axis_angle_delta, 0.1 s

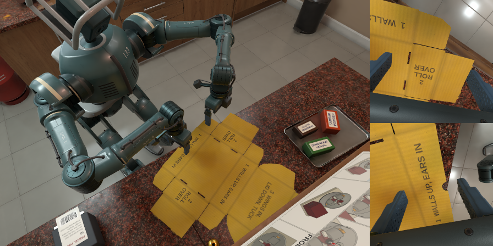R 418 -33 81, 4 0 -100, -100 1 -4, 74. L 463 160 118, -1 0 -100, 0 100 0, 110. Base. Camera 713 -310 849, -37 41 -84, 79 62 -5

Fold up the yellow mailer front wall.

right position: 0.1 0.1 -2.4; rotation: 0.97 -0.18 0.17 0.1; gripper: 7.0
left position: 3.9 -4.0 -1.2; rotation: -0.73 -0.17 -0.67 0.7; gripper: 10.7
base: 0.0 0.0 0.0
